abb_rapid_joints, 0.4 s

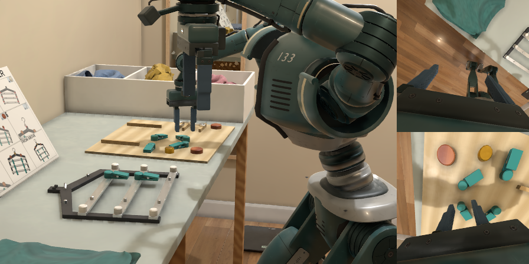R joints 65 116 -86 106 96 -69 -104, 217 -588 59, 0 0 -100, 100 5 0, 39. L joints 145 63 -115 104 -61 109 -140, 371 330 346, 0 0 -100, 0 -100 0, 110. Torso joints 347. Base. Camera 585 1377 556, -20 -95 -25, -98 20 2
T_ROB_R: MoveAbsJ [65.2,115.9,-86.2,105.7,95.7,-69.2,-103.7], vmax, fine, tool0;
T_ROB_R: g_MoveTo 39.3;
T_ROB_L: MoveAbsJ [145.4,63.1,-114.7,103.5,-60.6,109.3,-139.8], vmax, fine, tool0;
T_ROB_L: g_MoveTo 110.0;
Set_torso [346.5];
Set_base [0.0,0.0,0.0];

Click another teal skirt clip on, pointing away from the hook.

T_ROB_R: MoveAbsJ [65.5,116.5,-87.4,102.8,96.7,-68.3,-121.6], vmax, fine, tool0;
Set_base [-0.1,-0.1,0.0];
